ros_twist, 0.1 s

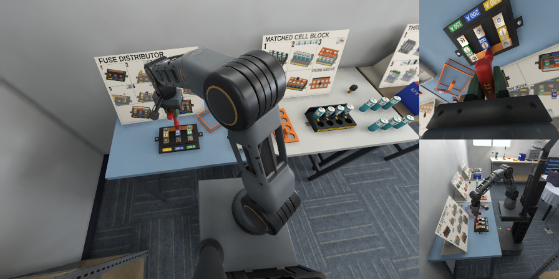R 436 284 146, -1 -1 -100, 20 98 -1, 20. Base. Head -4 60. Camera 6 162 649, 50 -3 -87, -7 -100 0

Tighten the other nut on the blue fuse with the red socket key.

twist: {linear: {x: 0.003, y: 0.004, z: -0.017}, angular: {x: 0.01, y: 0.00, z: 0.08}}
gripper: {position: 0.000}
cmd_vel: {linear: {x: 0.000, y: 0.000}, angular: {z: 0.00}}
head: {pan: 0.00, tilt: 0.00}
